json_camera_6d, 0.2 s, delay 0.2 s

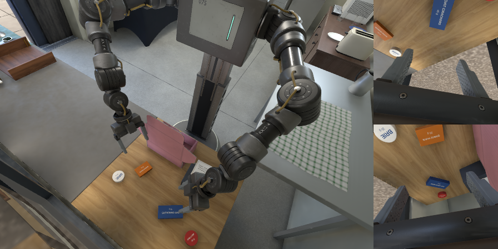R -217 82 773, 20 83 52, 73 -48 48, 95. L -16 269 658, -55 53 65, 5 79 -61, 71. Base. Camera 895, 11 -61 -79
{"right": {"position": [-0.217, 0.082, 0.773], "rotation": [-0.648, -0.288, 0.705, 0.734, -0.483, 0.478], "gripper": 0.095}, "left": {"position": [-0.016, 0.269, 0.658], "rotation": [0.833, 0.304, 0.462, 0.046, 0.795, -0.605], "gripper": 0.071}, "base": [0.000, 0.000, 0.000]}

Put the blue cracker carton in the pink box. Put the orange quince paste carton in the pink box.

{"right": {"position": [-0.222, 0.109, 0.809], "rotation": [-0.647, -0.289, 0.706, 0.735, -0.483, 0.476], "gripper": 0.095}, "left": {"position": [-0.021, 0.296, 0.693], "rotation": [0.833, 0.304, 0.462, 0.046, 0.795, -0.605], "gripper": 0.071}, "base": [0.000, 0.000, 0.000]}
